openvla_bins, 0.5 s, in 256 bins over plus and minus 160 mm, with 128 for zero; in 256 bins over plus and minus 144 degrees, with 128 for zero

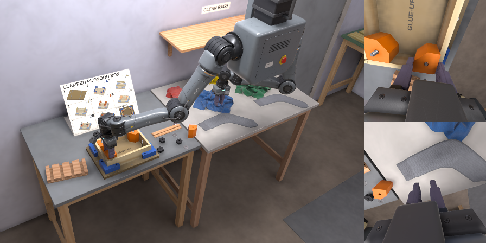R 220 -115 2117, -9 76 64, 92 -19 35, 22. L -377 157 1809, -8 76 65, 55 57 -60, 50. Base. Camera 1420, 8 -76 -64

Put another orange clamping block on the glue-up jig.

128 128 128 128 128 128 60 127 135 133 128 128 128 107 128 128 128
